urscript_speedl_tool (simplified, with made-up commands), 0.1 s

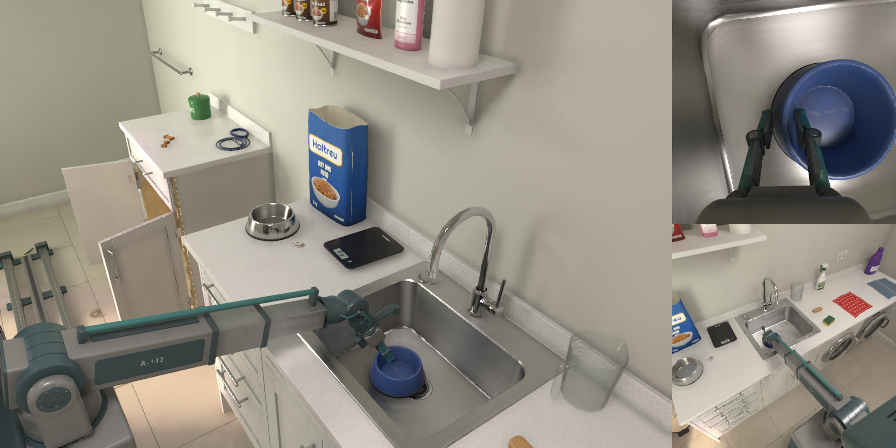R 143 1113 1120, 45 88 14, 44 -8 -89, 28. Camera 1887, 0 52 86, 100 0 0

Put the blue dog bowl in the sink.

speedl(in_tool([0.000, 0.000, 0.000, 0.00, 0.00, 0.00]), a=5)
rq_move(107)
